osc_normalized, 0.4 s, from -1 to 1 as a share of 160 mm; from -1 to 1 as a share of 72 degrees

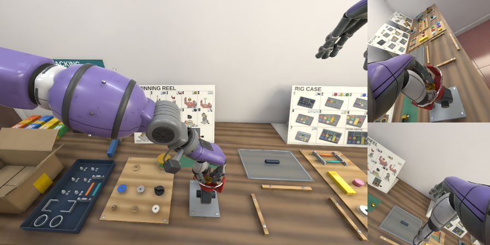R 530 -325 459, 0 0 -100, 100 0 0, 96, tips 15 -12 123, 21 106 124, 4 106 125, -13 107 122. L 424 -51 161, 1 0 -100, -25 97 0, 16, tips 19 -32 124, 23 -64 125, 6 -62 124, -10 -43 56. Base. Head 3 34. Camera 179 4 516, 82 4 -56, 5 -100 0

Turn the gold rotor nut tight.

[0.000, 0.000, 0.000, 0.000, 0.000, 0.000, -1.00, 0.000, 0.000, 0.000, 0.000, 0.000, 0.000, 0.000, 0.000, 0.000, 0.000, 0.000, 0.000, 0.000, 0.000, 0.000, 0.000, 0.000, 0.000, 0.65, 0.040, 0.191, 0.083, 0.017, -0.128, 0.043, -0.001, -0.081, 0.033, 0.000, 0.000, 0.000, 0.000, 0.000, 0.000, 0.000, 0.000]
